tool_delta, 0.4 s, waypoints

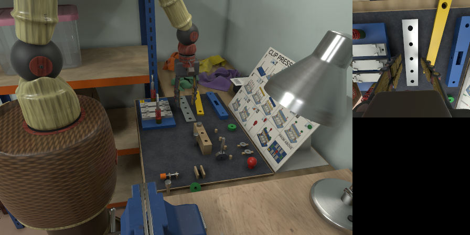R 41 533 944, -1 100 0, 98 1 20, 53. Camera 551, 0 55 84, 100 0 0

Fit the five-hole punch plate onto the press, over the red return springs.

R501501508499500500500
